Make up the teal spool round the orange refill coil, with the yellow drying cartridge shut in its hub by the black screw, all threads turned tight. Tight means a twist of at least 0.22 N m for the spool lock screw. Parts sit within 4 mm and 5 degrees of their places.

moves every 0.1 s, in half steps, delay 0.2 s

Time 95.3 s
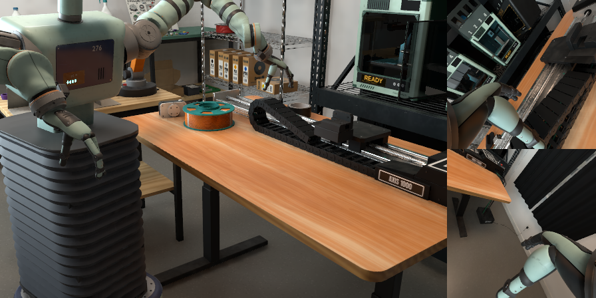C520 R433587458499600501588501452080t513489603i517587605m503590605e340524468 L548590646501600503406501465081t512510603i518411604m503410605e477510681

Re496534499 Le482510485
Re496534497 Le484514485
R498496502e500532498 L498496502e486514485
R498498502e503526496 L498498502e492514488
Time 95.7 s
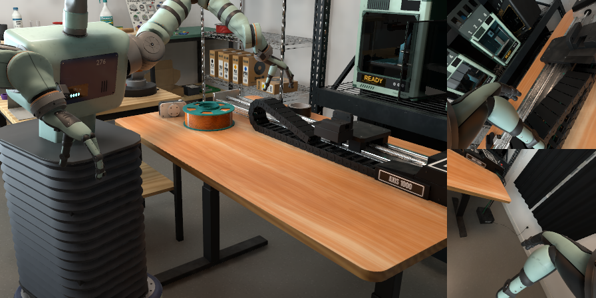C520 R433587458499600501588501452080t513489603i517587605m503590605e339531468 L548590646501600503406502465081t512510603i518411604m503410605e473512678

R498500502e503516496 L500500502e497510493
L500498502
R498498502
hold
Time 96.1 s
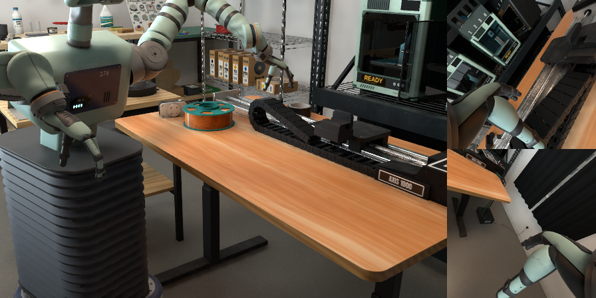C520 R433587458500600501588501452080t513489603i517587605m503590605e338537468 L548590646501600503406502465081t512510603i518411604m503410605e469514675

hold
L498498500
hold
L503498509498496500500
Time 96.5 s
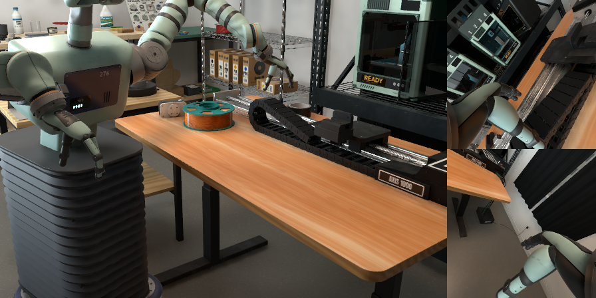C520 R433587458499600501588501452080t513489603i517587605m503590605e338537468 L548590646501600503406502465081t512510603i518411604m503410605e470514675

L515502529496484501500
L529506554494468501500
L543510580492452501500
L548512610490438498500
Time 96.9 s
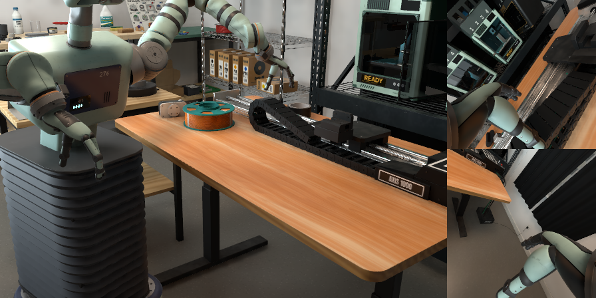C520 R433587458499600501588501452080t513489603i517587605m503590605e338537468 L550590649500600501408500460081t512510603i518411604m503410605e470514675

L548514636491428494500
L540512657493420491500
L529506673496414487500
L514498681499412484500
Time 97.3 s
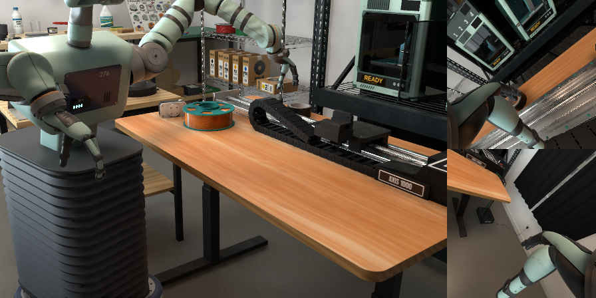C520 R433587458499600501588501452080t513489603i517587605m503590605e338537468 L560593671502600493435496424081t512510603i518411604m503410605e477518674

L498490678502414478500
L484478666506422475500e535538498
L475468648510430475500
L471464623512442476500
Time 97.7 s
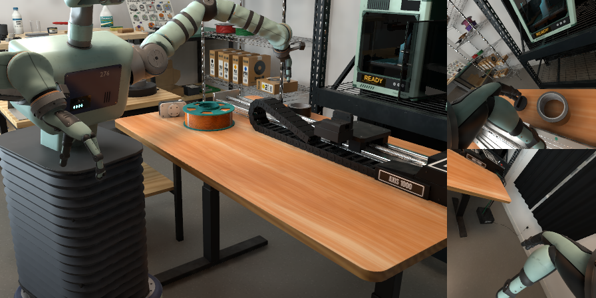C520 R433587458499600501588501452080t513489603i517587605m503590605e338537468 L565594710517598496494496400081t512510603i518411604m503410605e485527675

L474464595512454478500
L476470569509466483500
L483478542508480489500
L491488519505490495500
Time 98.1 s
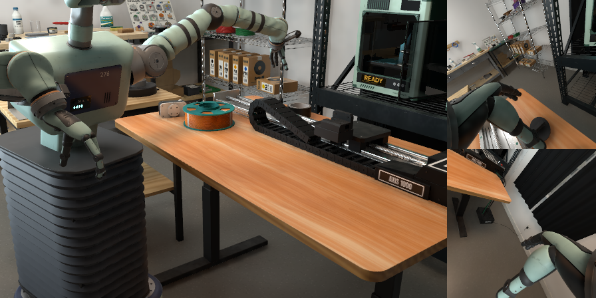C520 R433587458499600501588501452080t513489603i517587605m503590605e338537468 L560587738533594513538499408081t512510603i518411604m503410605e489534676

hold
hold
L496516499t500498501i500503501m500502500
L496538499t500492501i500511501m500507500
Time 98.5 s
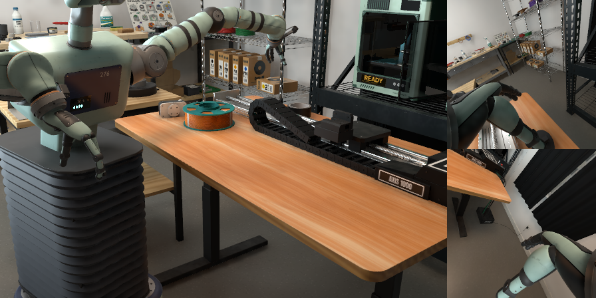C520 R433587458499600501588501452080t513489603i517587605m503590605e338537468 L559585744536592519547500412081t512510603i518411604m503410605e490537676

L498564500t500487501i500516501m500512500
L498582500t500487500i500514500m500512500
L496588499t500489500i500505500m500512500
L496584499502500498500t500496500i500505500m500506500
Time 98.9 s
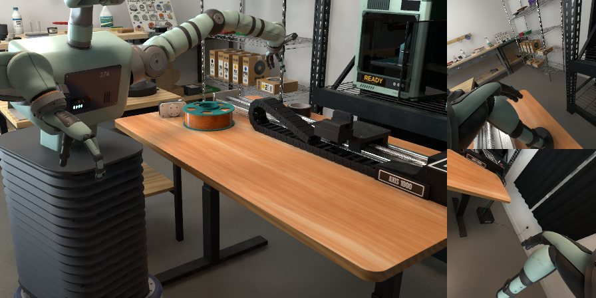C520 R433587458499600501588501452080t513489603i517587605m503590605e338537468 L559594744536591519547500412072t513503605i518421605m503416605e491539677

L496564499t500496500m500505500
L496542499t500497500i500502500m500501500
L496518499t501488499i500506500m500503500
Lt500499500i500502500m500501500
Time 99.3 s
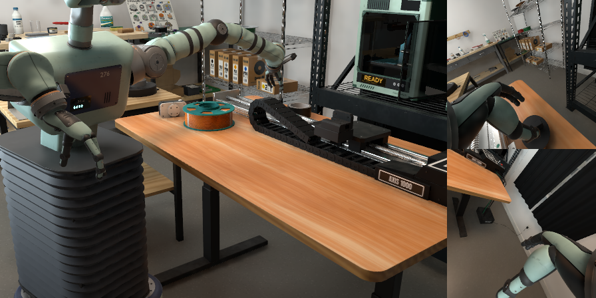C520 R433587458499600501588501452080t513489603i517587605m503590605e338537468 L559612744536591520547501412053t513493605i518429605m503427605e493548678

Lt500491500i500507500m500505500
Lt500504500i500498500m500502500
Lm500501500
hold
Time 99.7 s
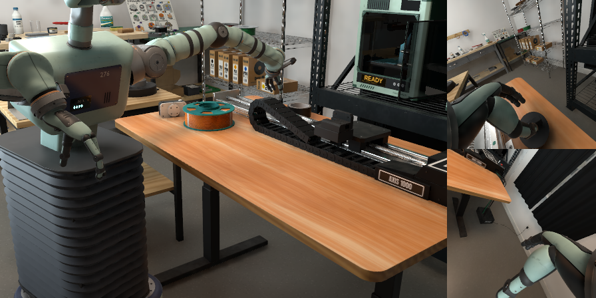C520 R433587458499600501588501452080t513489603i517587605m503590605e338537468 L558615744536591520547501412044t513487605i518433605m503429605e493549678

L498496500t500503500
L498494500500504502500
L498492500499510504500
L498490502499516508500
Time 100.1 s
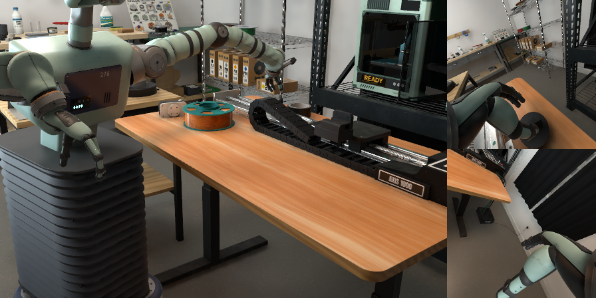C520 R433587458499600501588501452080t513489603i517587605m503590605e338537468 L559615744536591520547501412047t513490604i518431605m503431605e493549678

L498488502498524514500
L498488502499528516500
L498488502499530516500
L500490502497532516500
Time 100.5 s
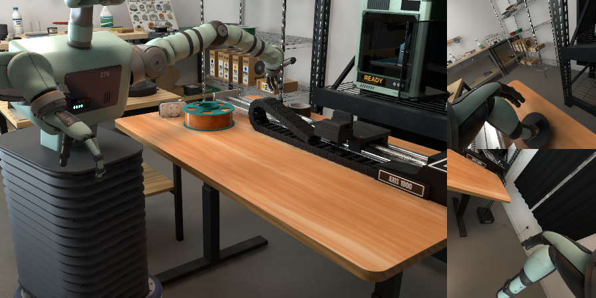C520 R433587458499600501588501452080t513489603i517587605m503590605e338537468 L559614744532594514535502407048t513491604i518431605m503431605e493548678

L500492502497532516500
L500496502499530516500
L500500502499530516500
L498502502499530516500
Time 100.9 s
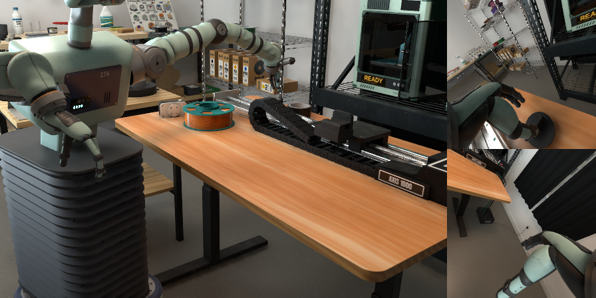C520 R433587458499600501588501452080t513489603i517587605m503590605e338537468 L559613744522597507511504401048t513491604i518431605m503430605e492547678

L498502502499532516500
L498504502497530516500
L498506502497528516500
L498504502498524512500
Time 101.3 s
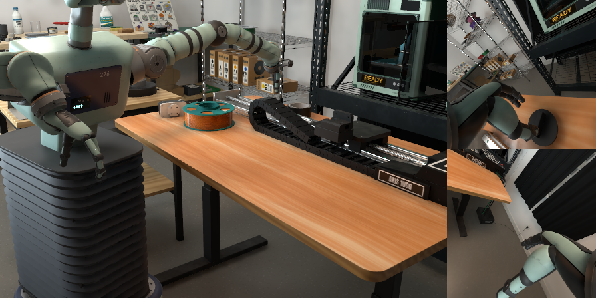C520 R433587458499600501588501452080t513489603i517587605m503590605e338537468 L559614744510599502487504401048t513491604i518431605m503430605e492548679

L498500502499518508500
L498500500501512506500
hold
L498496500500500500500
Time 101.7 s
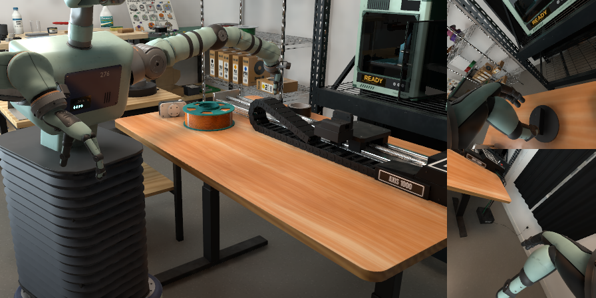C520 R433587458499600501588501452080t513489603i517587605m503590605e338537468 L558616744501600499469500405048t513491604i518431605m503430605e493552680

hold
hold
L496494501501494496500
L496490501501488492500
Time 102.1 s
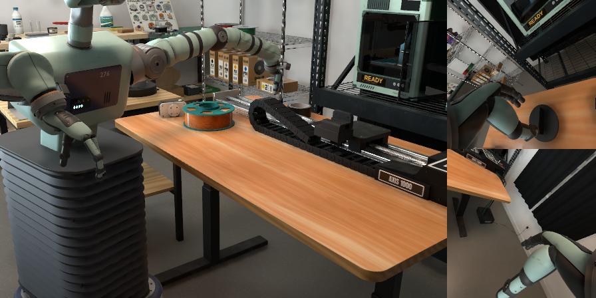C520 R433587458499600501588501452080t513489603i517587605m503590605e338537468 L559616744500600500467500406048t513491604i518431605m503430605e493552680

L496488499500480488500
L494488499500474486500
L494486499501470484500
L496486499501470484500
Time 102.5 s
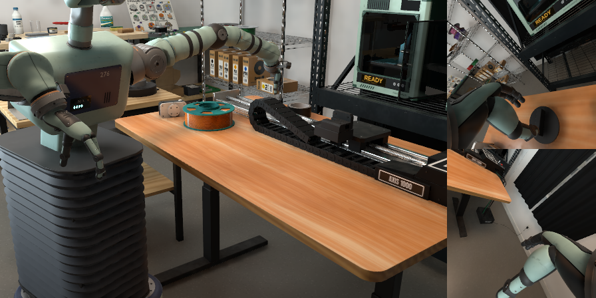C520 R433587458499600501588501452080t513489603i517587605m503590605e338537468 L558615744505600500476502403048t513491604i518431605m503430605e492550679

L496490499501470484500
L494492499501470484500
L494494499501470482500
L494498499501468482500
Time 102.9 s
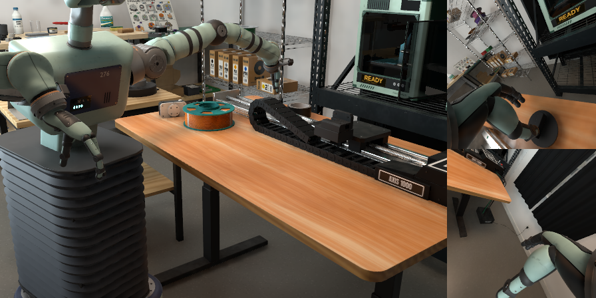C520 R433587458499600501588501452080t513489603i517587605m503590605e338537468 L558613744517598504499504400048t513491604i518431605m503430605e492547679

L494500499501468484500
L494504499501470484500
L494506499503472484500
L496506497502474486500
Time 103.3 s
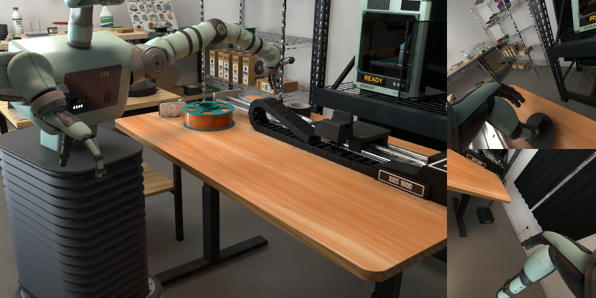C520 R433587458499600501588501452080t513489603i517587605m503590605e338537468 L558613744528595510524503403048t513491604i518431605m503430605e492547678

L496502497500480488500
L496500499499486492500
L496498501501492496500
hold
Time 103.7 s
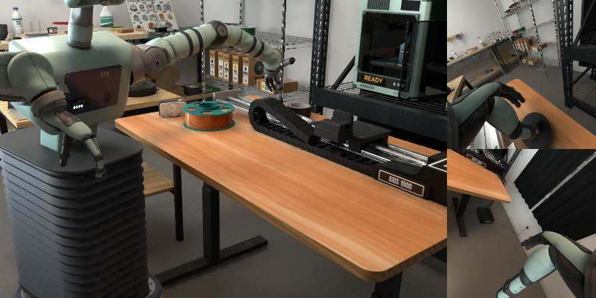C520 R433587458499600501588501452080t513489603i517587605m503590605e338537468 L558615744536592517542500409048t513491604i518431605m503430605e493548678

hold
hold
L498496500500504502500
L498494498497512508500
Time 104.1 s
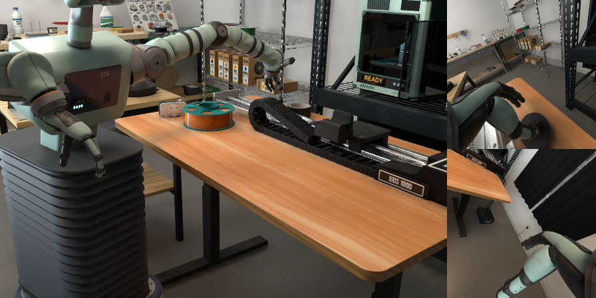C520 R433587458499600501588501452080t513489603i517587605m503590605e338537468 L558615744537591519546500411048t513491604i518431605m503430605e493549678

L498490498495522515500
L498486500494532521500
L500482500492542525500
L502478500493548527500
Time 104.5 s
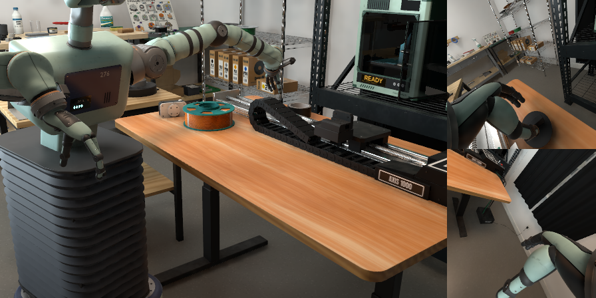C520 R433587458499600501588501452080t513489603i517587605m503590605e338537468 L558615744530595512534501406048t513491604i518431605m503430605e493548678

L502474500495552528500
L502472502498554524500
L501472504501550520500
L499474504503542517500
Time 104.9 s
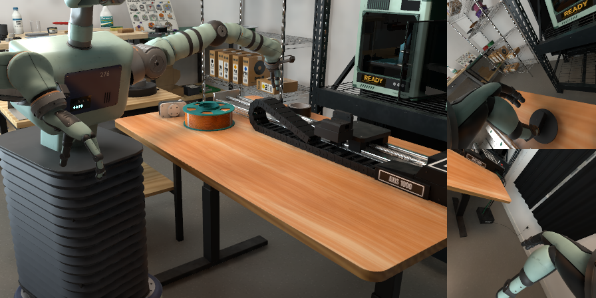C520 R433587458499600501588501452080t513489603i517587605m503590605e338537468 L558611743512599499497500400048t513491604i518431605m503430605e493548679

L499478504504534511500
L497484504503522507500
hold
hold
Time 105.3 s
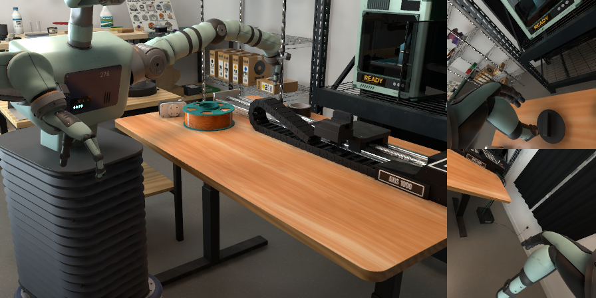C520 R433587458499600501588501452080t513489603i517587605m503590605e338537468 L558606744501600500468500405048t513491604i518431605m503430605e492546679

L498518500
L498538500
L498542502
L498536502
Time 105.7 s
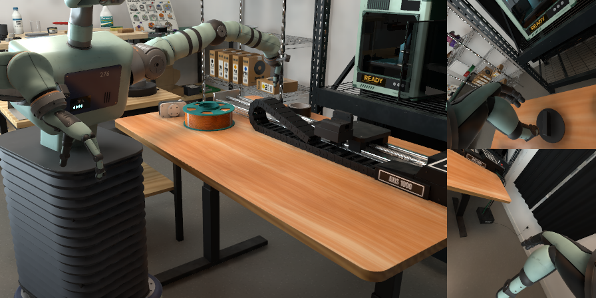C520 R433587458499600501588501452080t513489603i517587605m503590605e338537468 L558609744500600500466500406048t513491604i518431605m503430605e492547679

L498518500
hold
L496496499
hold
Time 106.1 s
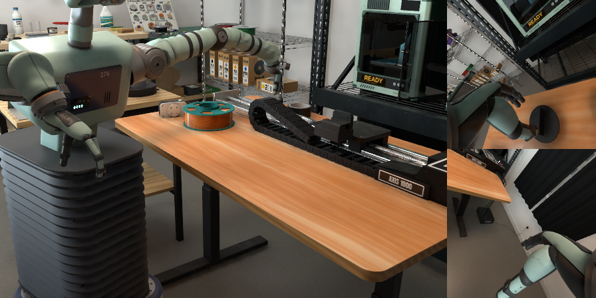C520 R433587458499600501588501452080t513489603i517587605m503590605e338537468 L559616745500600500466500406048t513491604i518431605m503430605e493552680

hold
L496496499500494498500
L496496499501488494500
L496498499500482490500
L494498499500476486500
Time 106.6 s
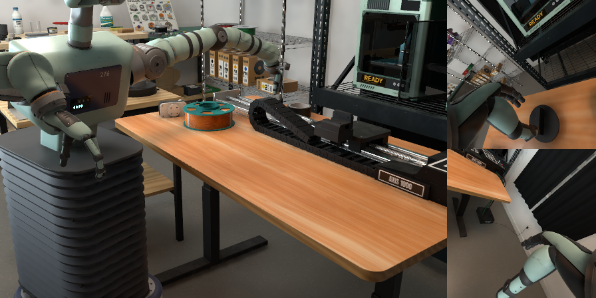C520 R433587458499600501588501452080t513489603i517587605m503590605e338537468 L558616744501600500468500405048t513491604i518431605m503430605e493552680

L494498501503472484500
L494500499501472484500
L494500499501472484500
L494500499500470486500
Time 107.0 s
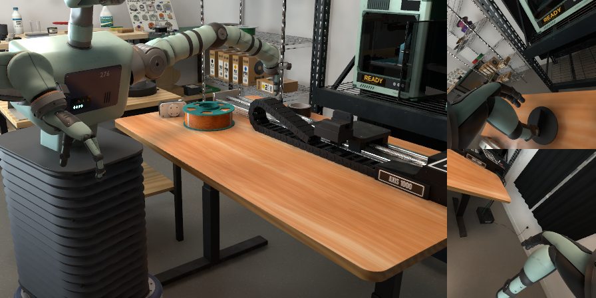C520 R433587458499600501588501452080t513489603i517587605m503590605e338537468 L558617745510599502485504401048t513491604i518431605m503430605e492550679

L496500499500470486500
L496500499501470484500
L494500497501470484500
L494500497503472484500
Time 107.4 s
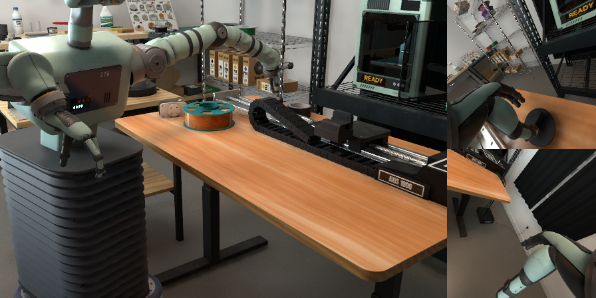C520 R433587458499600501588501452080t513489603i517587605m503590605e338537468 L558618744521598506508504400048t513491604i518431605m503430605e493549679

L496500499503472484500
L496500499500472486500
L496502499500474486500
L496508499500476488500
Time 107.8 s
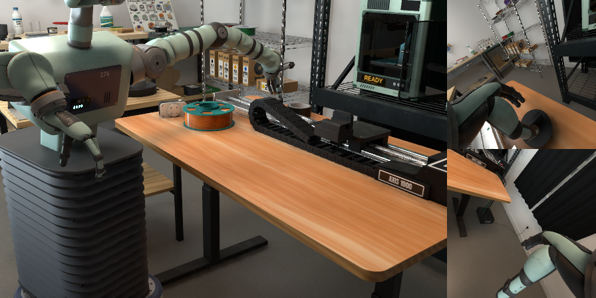C520 R433587458499600501588501452080t513489603i517587605m503590605e338537468 L558618744531594513531503405048t513491604i518431605m503430605e493550679

L496522497499486494500
L496536499500496498500
L496534499
L496524499
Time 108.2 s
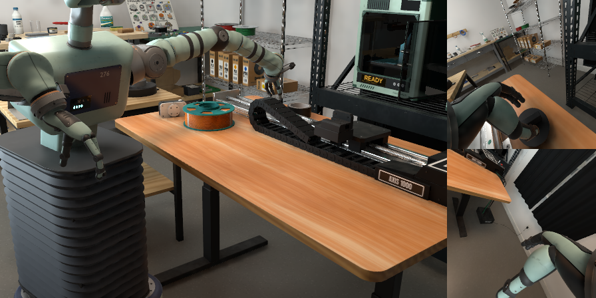C520 R433587458499600501588501452080t513489603i517587605m503590605e338537468 L558621744536592518546500411048t513491604i518431605m503430605e494554679

L498510500
hold
hold
hold
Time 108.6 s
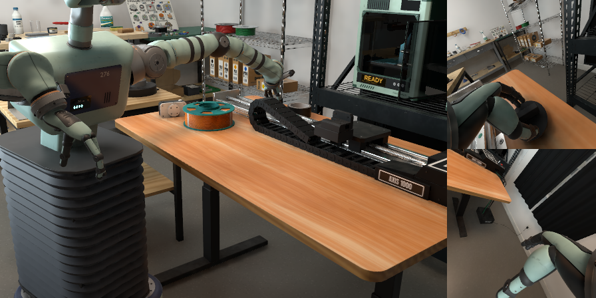C520 R433587458499600501588501452080t513489603i517587605m503590605e338537468 L558628744536591519546500411048t513491604i518431605m503430605e495558679

Lt500497500i500503500m500503500
Lt500495500i500505500m500505500
Lt500495500i500505500m500505500
Lt500495500i500505500m500505500
Lt500496500i500505500m500505500
Lt500496500i500505500m500505500
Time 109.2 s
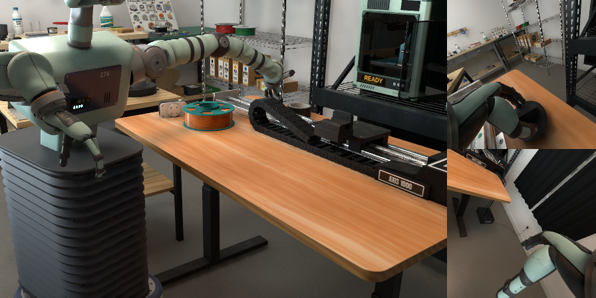C520 R433587458499600501588501452080t513489603i517587605m503590605e338537468 L558628744536591519546500411040t513487604i518435605m503434605e495558679

Lt500496500i500504500m500505500
Lt500496500i500504500m500505500
Lt500496500i500504500m500505500
Lt500496500i500504500m500505500
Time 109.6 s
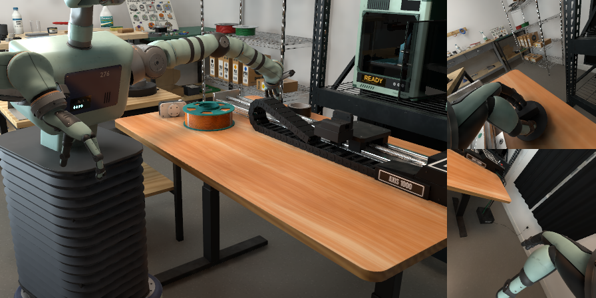C520 R433587458499600501588501452080t513489603i517587605m503590605e338537468 L558628744536591519546500411029t513482605i518441605m503441605e495558679

Lt500496500i500504500m500505500
Lt500495500i500504500m500505500
Lt500495500i500505500m500505500
Lt500495500i500505500m500505500
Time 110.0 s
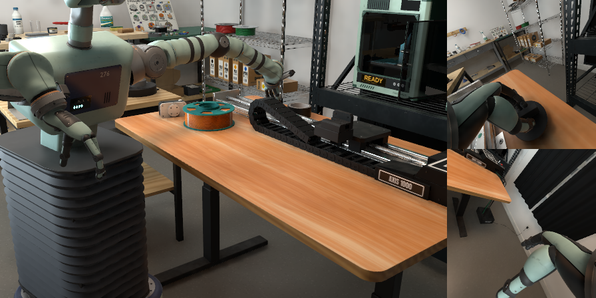C520 R433587458499600501588501452080t513489603i517587605m503590605e338537468 L558628744536591519546500411020t513478605i518445605m503446605e495558679

Lt499495500i500505500m500505500
Lt499495500i500505500m500506500
Lt499500500i500505500m500500499
Lt500495498i500502499m500502498
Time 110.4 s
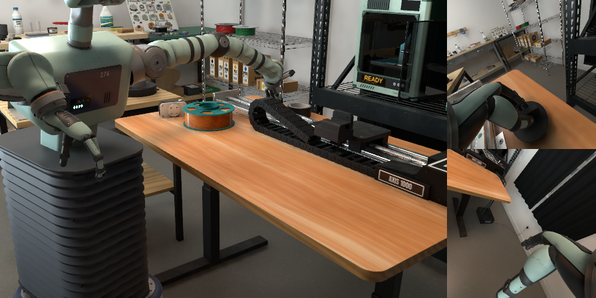C520 R433587458499600501588501452080t513489603i517587605m503590605e338537468 L558628744536591519546500411010t513473605i518451605m503452606e495558679

Lt501489497i499504498m500503498
Lt502484495i499507497m500505498
Li499508497
Lt501485495m501506498
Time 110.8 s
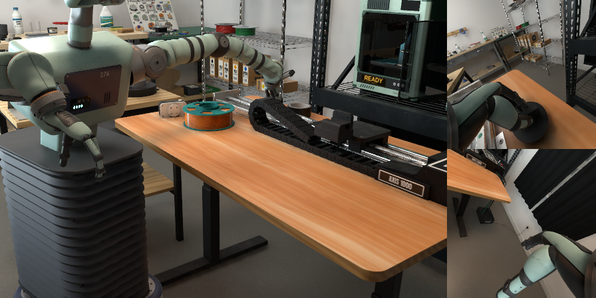C520 R433587458499600501588501452080t513489603i517587605m503590605e338537468 L558628744536591519546500411008t513473605i518452605m503452605e495558679

Li500509497
hold
hold
hold
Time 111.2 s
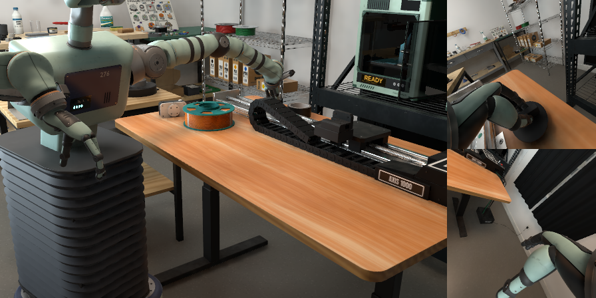C520 R433587458499600501588501452080t513489603i517587605m503590605e338537468 L558628744536591519546500411007t513472605i517452605m504452606e495558679

L496476499
L496454497500502500500
L498434487500510500500
L501420472500518498500
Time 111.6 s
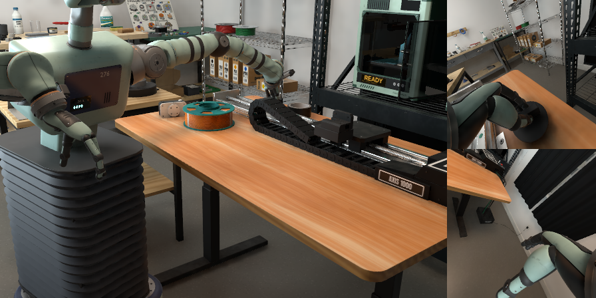C520 R433587458499600501588501452080t513489603i517587605m503590605e338537468 L558626744536591519546500411007t513472605i518452605m504452606e494557679

L504424452500526498500
L508438432500532500500
L512456417500534500500
L514468409498534500500
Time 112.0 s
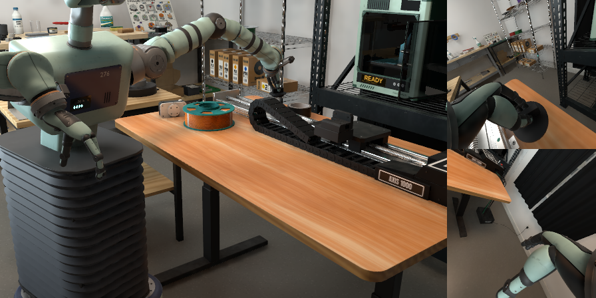C520 R433587458499600501588501452080t513489603i517587605m503590605e338537468 L559611738539591515534501406007t513472605i518452605m504452606e491539677

L514474405498536502500e478452484
L513476403500536500500e480462488
L513476403498534500500e482466487
L515476403498534500500
